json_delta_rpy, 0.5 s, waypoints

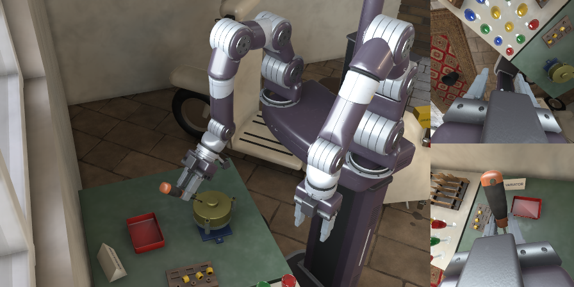R 470 -120 208, 69 11 -71, 12 -99 -4, 26. L 338 265 338, 0 0 -100, 25 -97 0, 60. Base. Camera 979 790 1246, -44 -64 -63, -83 56 0

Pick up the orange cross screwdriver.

{"right": {"position": {"x": -15.4, "y": 119.4, "z": 30.0}, "rotation": {"roll": 2.3, "pitch": -20.4, "yaw": 16.9}, "grip": 0.00}, "left": {"position": {"x": 57.5, "y": -75.5, "z": 20.0}, "rotation": {"roll": -0.2, "pitch": -0.3, "yaw": -34.6}}, "base": {"forward": 0.3, "left": 0.5, "turn_left": 0.1}}
